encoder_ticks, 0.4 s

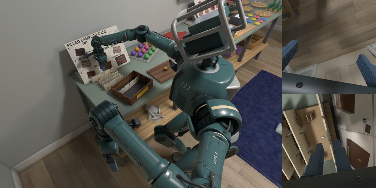R joints 99 50 -113 54 -76 81 -35, 558 -470 84, 0 0 -100, 59 -81 0, 20. L joints 125 58 -102 106 -67 101 -131, 408 274 268, 0 0 -100, 0 100 0, 110. Torso joints 264. Base. Camera 314 570 842, -2 -70 -71, -100 6 -4
3173,2620,767,2657,1181,2969,1650,20,3468,2707,882,3256,1282,3201,553,110,264,0,0,2048

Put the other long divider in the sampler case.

3144,2616,768,2649,1179,2941,1648,20,3468,2707,882,3256,1282,3202,553,110,264,0,0,2048
